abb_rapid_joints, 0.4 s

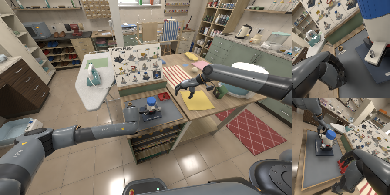R joints 57 88 -63 104 117 -48 -39, 570 -307 165, 1 1 -100, 55 84 1, 70, tips 16 3 124, 27 90 125, 6 90 125, -13 40 67. L joints 48 40 -79 110 18 -89 106, 522 54 25, 0 0 -100, -93 -36 0, 17, tips 17 -31 123, 25 -64 124, 6 -64 124, -13 -40 63. Torso joints 703. Base. Head -6 46. Camera 131 -9 620, 70 -8 -71, -11 -99 0
T_ROB_R: MoveAbsJ [56.8,88.2,-62.8,103.8,116.7,-47.7,-38.8], vmax, fine, tool0;
T_ROB_R: g_MoveTo 69.9;
T_ROB_R: Set_thumb [16.4,3.5,123.6];
T_ROB_R: Set_index [27.5,89.8,124.5];
T_ROB_R: Set_middle [5.6,89.9,124.5];
T_ROB_R: Set_ring [-13.1,40.3,66.6];
T_ROB_L: MoveAbsJ [47.8,39.7,-78.8,110.3,18.1,-89.3,106.2], vmax, fine, tool0;
T_ROB_L: g_MoveTo 16.6;
T_ROB_L: Set_thumb [17.1,-31.1,122.9];
T_ROB_L: Set_index [25.1,-63.8,124.1];
T_ROB_L: Set_middle [5.6,-64.4,123.8];
T_ROB_L: Set_ring [-13.2,-40.5,62.6];
Set_torso [703.1];
Set_base [0.0,0.0,0.0];
Set_head [-6.4,45.5];

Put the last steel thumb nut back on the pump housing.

T_ROB_R: g_MoveTo 69.7;
T_ROB_R: Set_thumb [16.5,3.5,123.6];
T_ROB_R: Set_index [28.0,89.9,124.5];
T_ROB_R: Set_middle [5.6,90.1,124.5];
T_ROB_R: Set_ring [-13.2,40.3,66.7];
T_ROB_L: MoveAbsJ [48.0,39.9,-78.3,111.0,18.5,-90.0,105.9], vmax, fine, tool0;
T_ROB_L: g_MoveTo 1.9;
T_ROB_L: Set_thumb [17.9,-40.6,120.4];
T_ROB_L: Set_index [25.1,-58.1,123.1];
T_ROB_L: Set_middle [5.6,-59.7,122.2];
T_ROB_L: Set_ring [-13.2,-40.5,58.6];
Set_head [-6.5,45.5];
